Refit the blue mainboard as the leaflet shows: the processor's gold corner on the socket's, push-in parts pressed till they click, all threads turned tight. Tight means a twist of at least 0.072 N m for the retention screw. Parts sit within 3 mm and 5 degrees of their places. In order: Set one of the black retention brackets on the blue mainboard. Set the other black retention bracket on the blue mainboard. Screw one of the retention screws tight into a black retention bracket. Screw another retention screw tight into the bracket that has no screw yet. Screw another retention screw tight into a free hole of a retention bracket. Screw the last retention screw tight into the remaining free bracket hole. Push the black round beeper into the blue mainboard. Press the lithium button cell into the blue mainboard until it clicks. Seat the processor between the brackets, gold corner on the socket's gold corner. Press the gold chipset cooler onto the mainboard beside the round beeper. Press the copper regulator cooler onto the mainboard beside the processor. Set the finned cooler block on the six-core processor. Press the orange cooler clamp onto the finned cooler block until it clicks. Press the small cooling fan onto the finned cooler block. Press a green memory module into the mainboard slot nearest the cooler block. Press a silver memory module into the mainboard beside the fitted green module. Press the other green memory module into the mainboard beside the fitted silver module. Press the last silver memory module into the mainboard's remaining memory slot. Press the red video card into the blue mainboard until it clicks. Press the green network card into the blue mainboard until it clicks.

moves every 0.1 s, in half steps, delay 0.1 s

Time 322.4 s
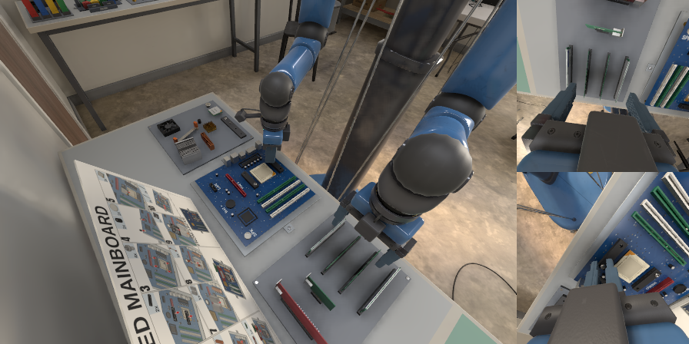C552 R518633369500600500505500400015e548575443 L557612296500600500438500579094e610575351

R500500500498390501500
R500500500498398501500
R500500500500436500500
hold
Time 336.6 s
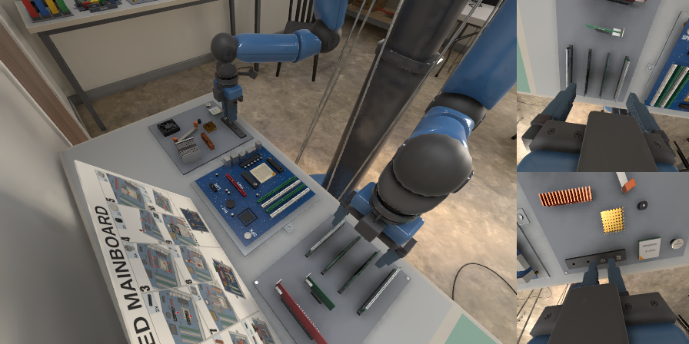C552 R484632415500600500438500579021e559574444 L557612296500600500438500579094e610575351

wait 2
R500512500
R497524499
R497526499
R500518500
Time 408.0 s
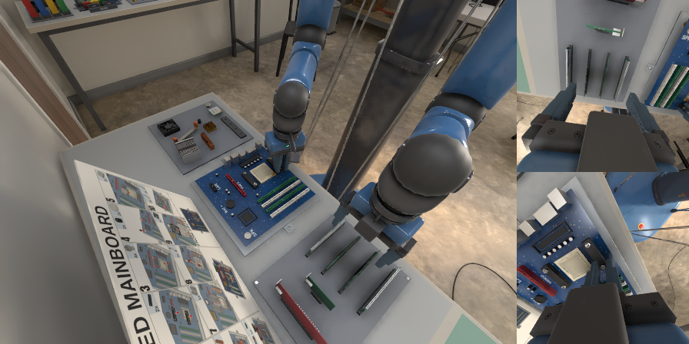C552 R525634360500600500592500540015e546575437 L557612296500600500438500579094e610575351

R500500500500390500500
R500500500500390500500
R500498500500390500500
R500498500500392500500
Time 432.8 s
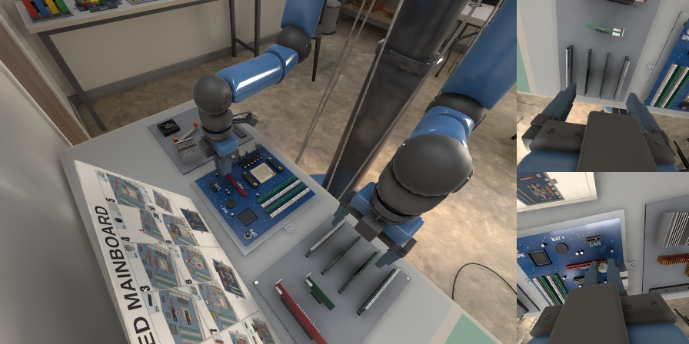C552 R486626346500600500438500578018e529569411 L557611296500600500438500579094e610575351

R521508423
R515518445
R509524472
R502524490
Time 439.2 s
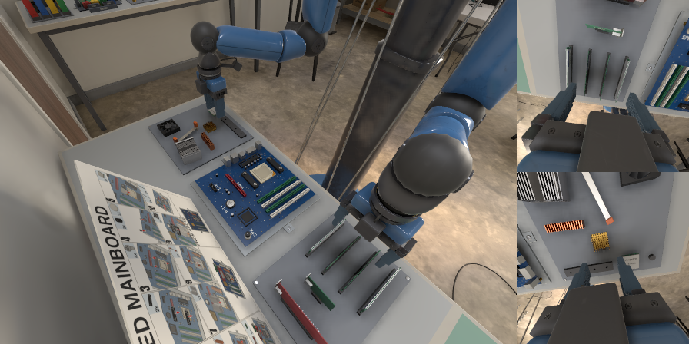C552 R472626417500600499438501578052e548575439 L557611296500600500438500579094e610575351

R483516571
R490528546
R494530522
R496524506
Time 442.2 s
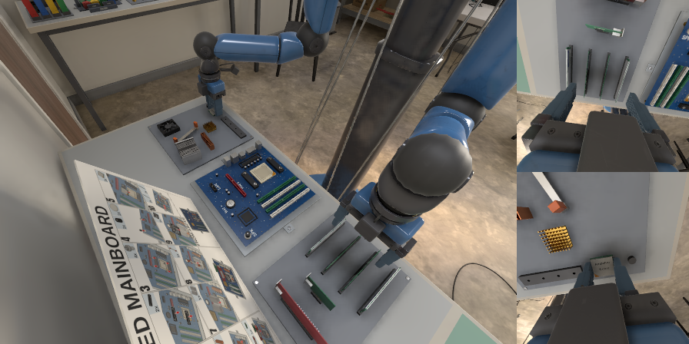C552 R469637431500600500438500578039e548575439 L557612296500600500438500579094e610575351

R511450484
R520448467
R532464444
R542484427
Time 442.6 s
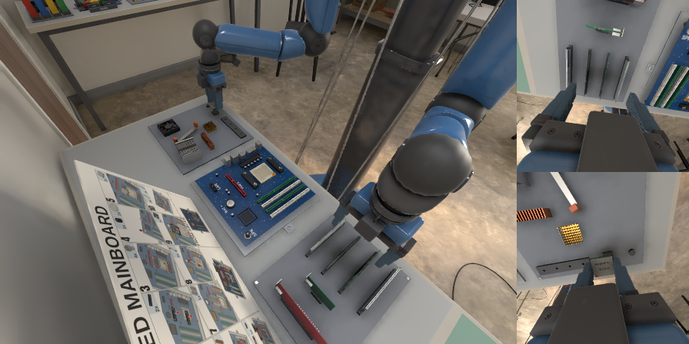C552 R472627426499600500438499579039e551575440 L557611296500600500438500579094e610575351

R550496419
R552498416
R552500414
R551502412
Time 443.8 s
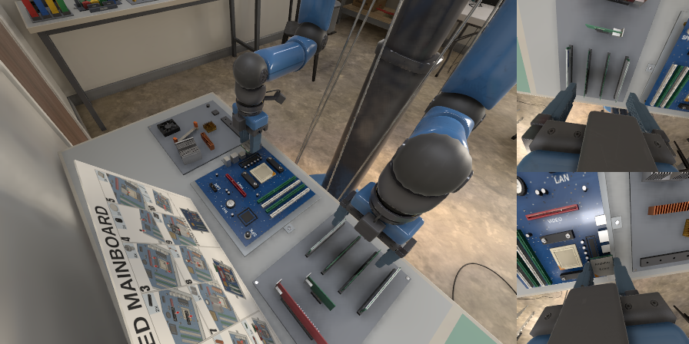C552 R505626370499600501438499578039e545575437 L557611296500600500438500579094e610575351

R537510436
R526520456
R512524477499500498500
R503522492
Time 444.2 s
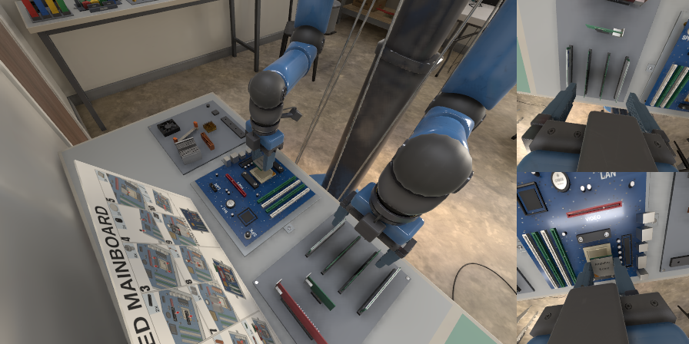C552 R512629358500600501438499578039e543575431 L557612296500600500438500579094e610575351

R500518500
R500514500
R500508500
R500502500
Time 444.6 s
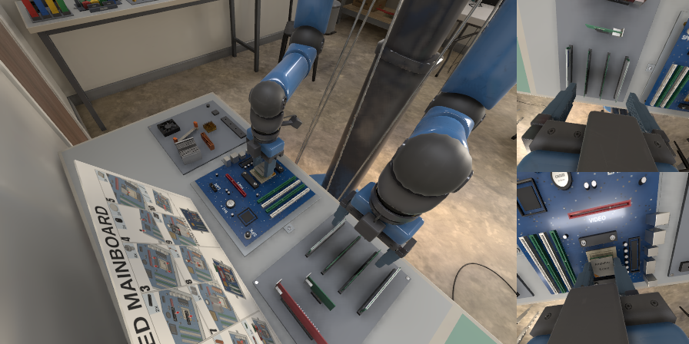C552 R512632357500600500438500578039e543575431 L557611296500600500438500579094e610575351

hold
hold
hold
R500506500
R500510500501500497500
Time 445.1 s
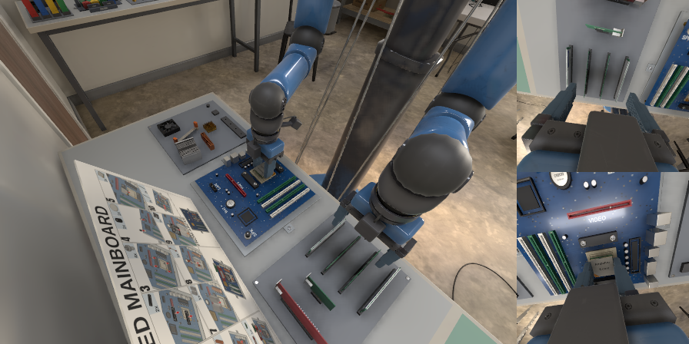C552 R512633357500600500438500578039e543575431 L557612296500600500438500579094e610575351

R500510500
R501508502
R501504502
hold
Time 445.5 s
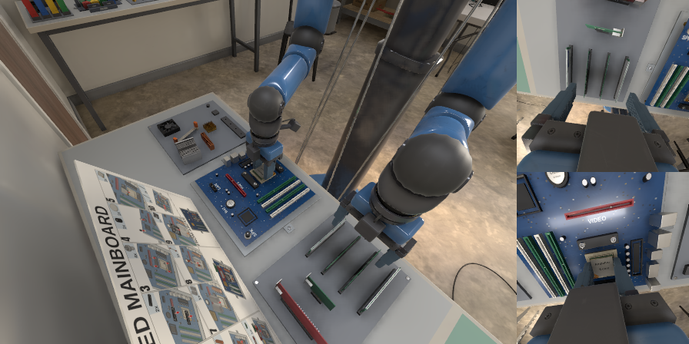C552 R512635357501600501438500578039e543575430 L557612296500600500438500579094e610575351

hold
R500502500502500499510
R500502500502500499507
hold
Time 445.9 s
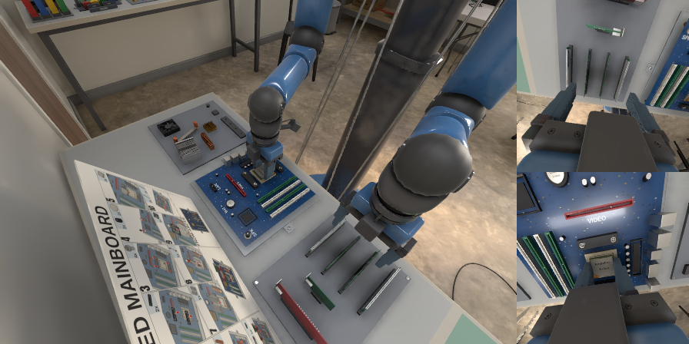C552 R512635357501600501438500578039e542575430 L557611296500600500438500579094e610575351

hold
hold
hold
R500492500
R499472503
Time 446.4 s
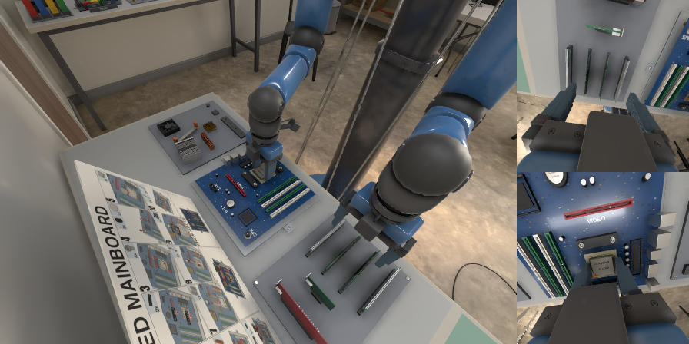C552 R512635357501600501438500578046e543575430 L557611296500600500438500579094e610575351

R487458515
R468460536
R449474558
R437488571498500501500
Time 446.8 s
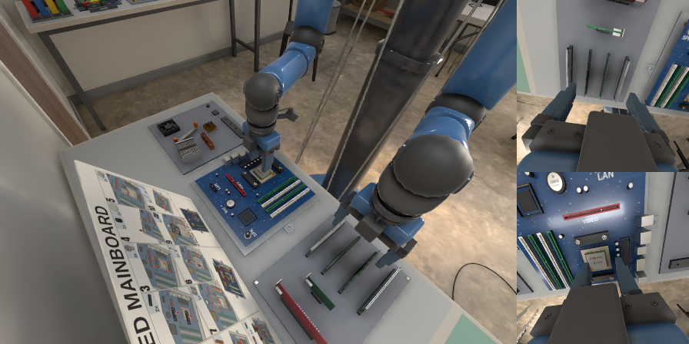C552 R507627363501600501438500578046e543575433 L557612296500600500438500579094e610575351

R432498578
R428500580
R428500580
R428500580
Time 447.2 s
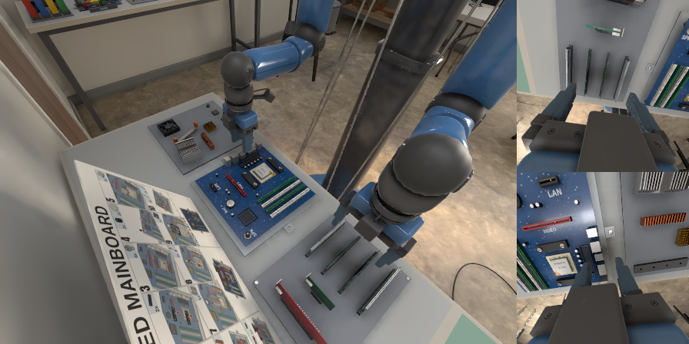C552 R492626380502600500438501578046e546575438 L557611296500600500438500579094e610575351

R429502582501500502500
R429502582
R430500579
R430500575502500504500
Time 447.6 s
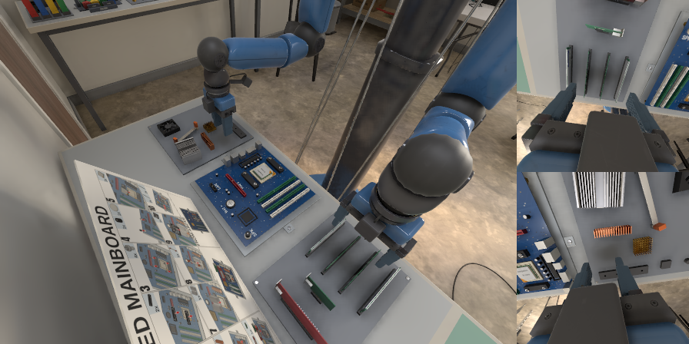C552 R479626395502600500438501578046e545575438 L557612296500600500438500579094e610575351

R443510560
R465528540501500502500
R481532521
R492526508
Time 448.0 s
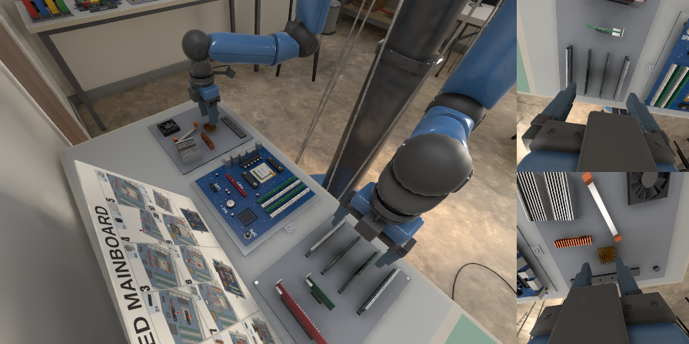C552 R467630409501600500438501578046e541575437 L557612296500600500438500579094e610575351

R498518501
hold
hold
hold
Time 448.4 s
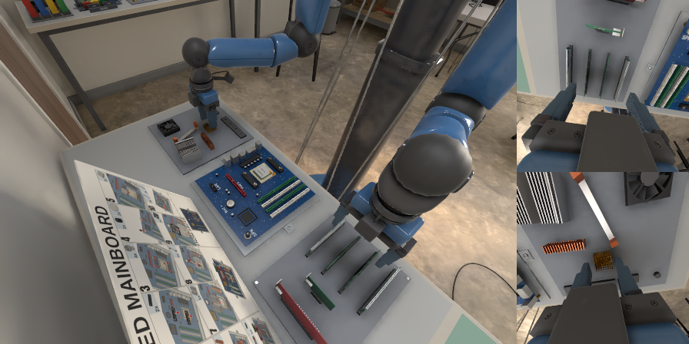C552 R466633410500600500438500578046e541575437 L557612296500600500438500579094e610575351

hold
hold
R499512498
R499526498
R500526500
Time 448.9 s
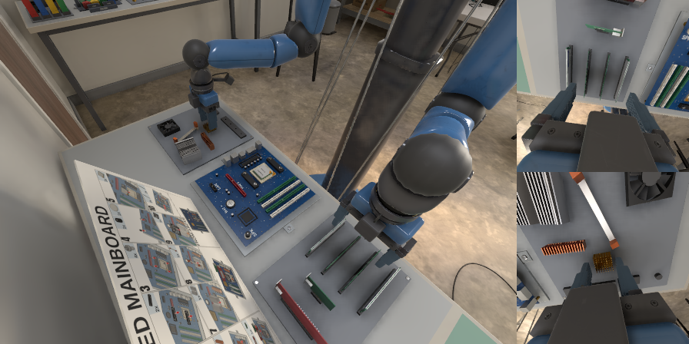C552 R466636409500600500438500578046e541575437 L557612296500600500438500579094e610575351

R498518501
hold
R500502500
R502500499500500500460
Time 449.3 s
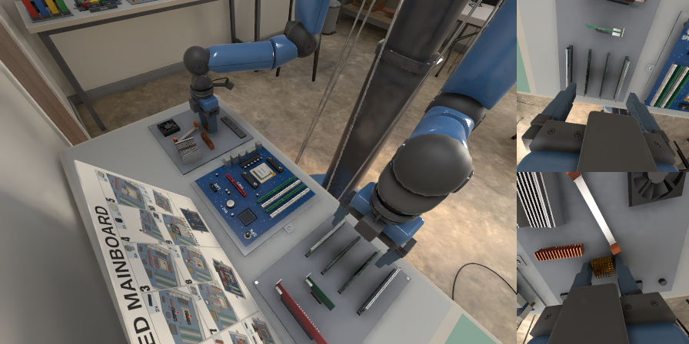C552 R466639409500600500438500578046e541575437 L557612296500600500438500579094e610575351

R502500499500500500460
R500500500500500500460
hold
R501498502500500500461
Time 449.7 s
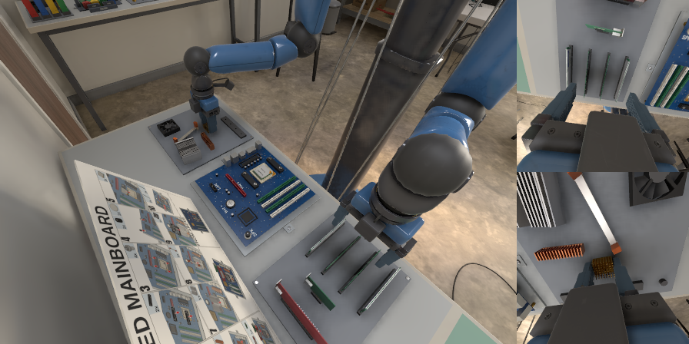C552 R466639409500600500438500578033e541575437 L557612296500600500438500579094e610575351

hold
R500500500
hold
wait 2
R500484500
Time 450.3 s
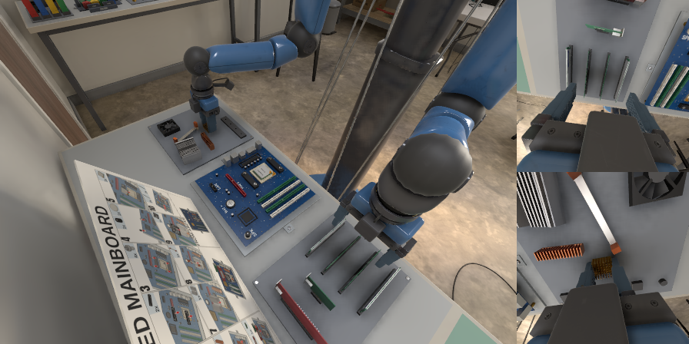C552 R466639409500600500438500578033e541575437 L557612296500600500438500579094e610575351

R502466499
R505448491
R510440478
R517452455
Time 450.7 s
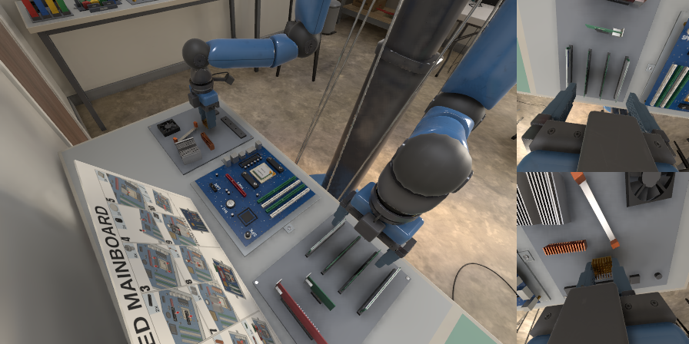C552 R467630408500600500438500578033e541575437 L557611296500600500438500579094e610575351

R527472433
R534486417
R536496408
R539500404
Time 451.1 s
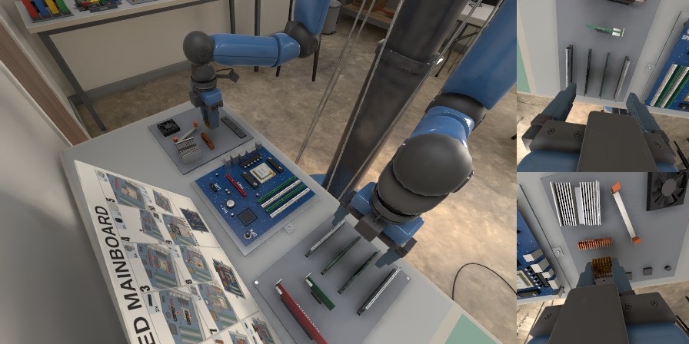C552 R473625393500600501438499578033e540575434 L557612296500600500438500579094e610575351

R539500404
R539500406
R539500404
R539500404
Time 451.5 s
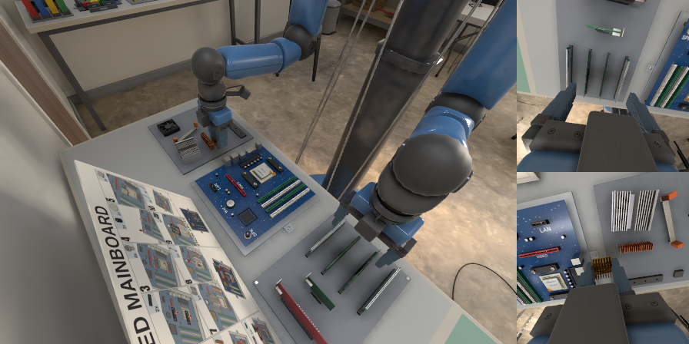C552 R481625372500600501438499578033e536574428 L557611296500600500438500579094e610575351

R537498405
R537498405
R539500404
R539500404
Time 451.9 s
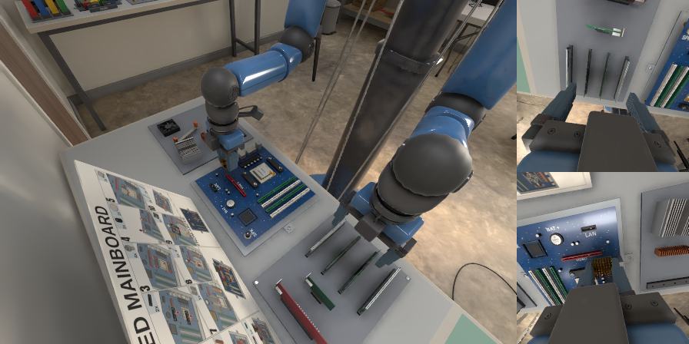C552 R490625351500600501438499578033e532571416 L557612296500600500438500579094e610575351

R538498407
R538498409
R536500412
R528510431
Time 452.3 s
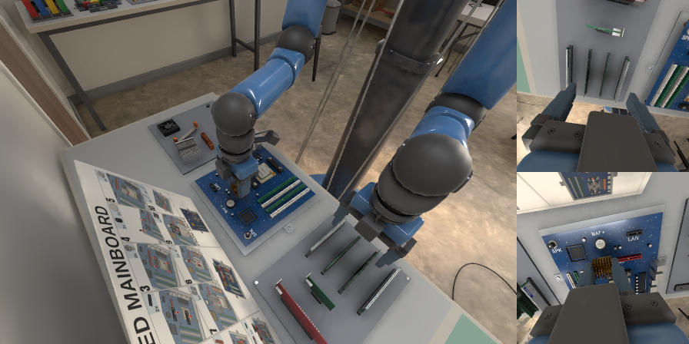C552 R497625332500600501438499578033e531567405 L557612296500600500438500579094e610575351

R519522454
R510526478
R502524495
R498518501
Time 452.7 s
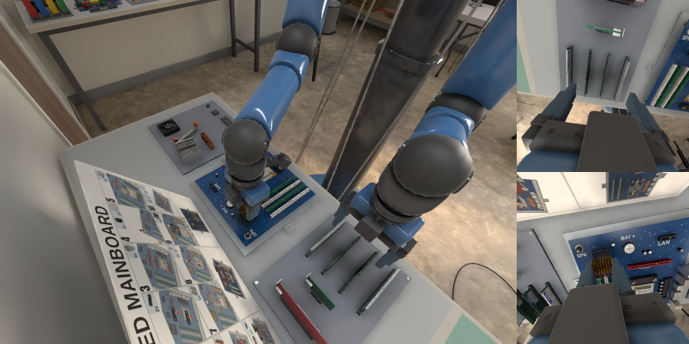C552 R502629321500600500438500578033e530562395 L557612296500600500438500579094e610575351

R498514501
R500508500
hold
hold
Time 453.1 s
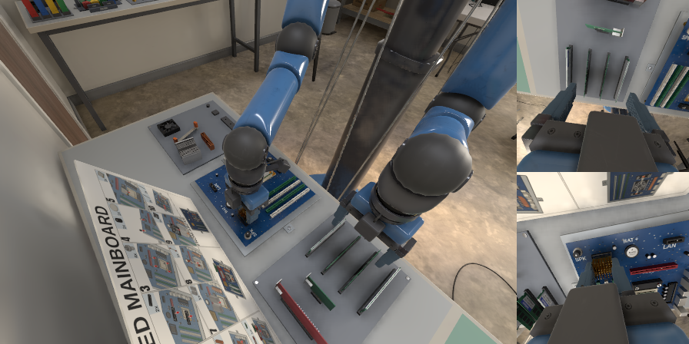C552 R501632321500600500438500578033e530562395 L557612296500600500438500579094e610575351

hold
hold
R500504500
R500510500
R500512500
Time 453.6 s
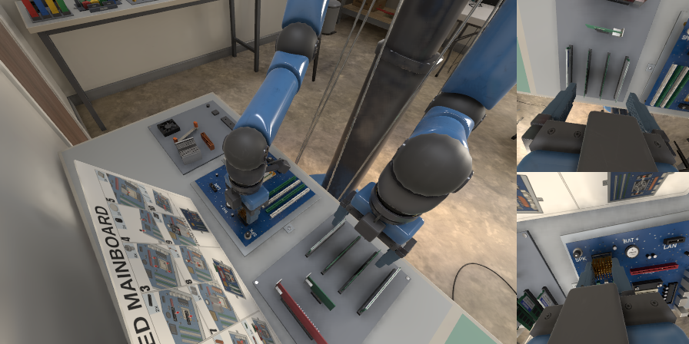C552 R501633321500600500438500578033e529562395 L557611296500600500438500579094e610575351

R500510500
R500514500
R501518502
R500526504
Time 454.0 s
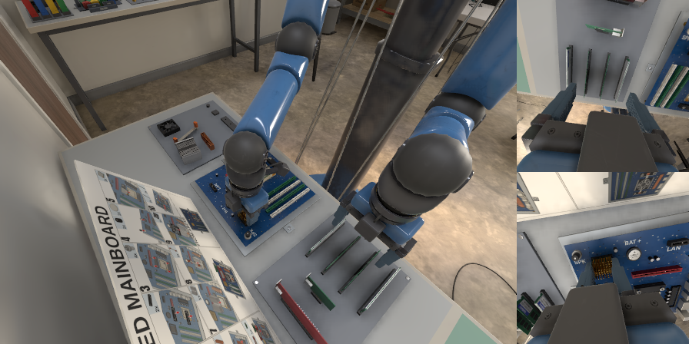C552 R501634321500600500438500578033e529561394 L557611296500600500438500579094e610575351

R501532506
hold
hold
R502520504
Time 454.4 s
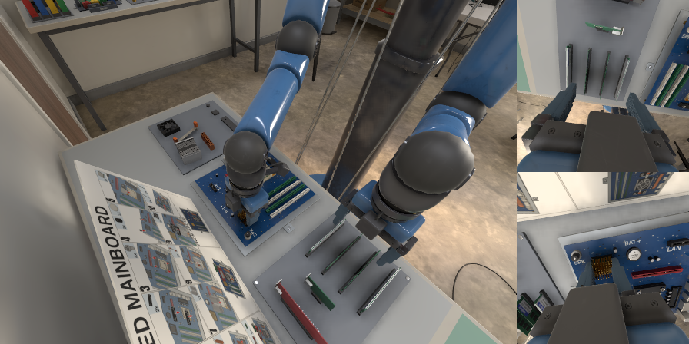C552 R501635321500600500438500578033e529561394 L558611296500600500438500579094e610575351

R501508502
R501502502
R500496500
R500494500
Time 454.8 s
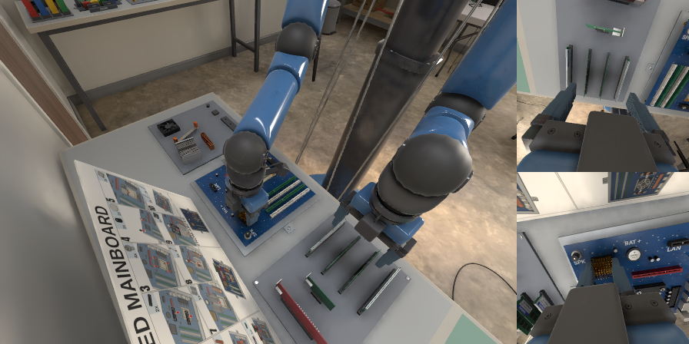C552 R501635321500600500438500578033e529562395 L557612296500600500438500579094e610575351

hold
hold
R501498502
hold
R501498502500500500500
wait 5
R500500500500500500510
R500500500500500500507
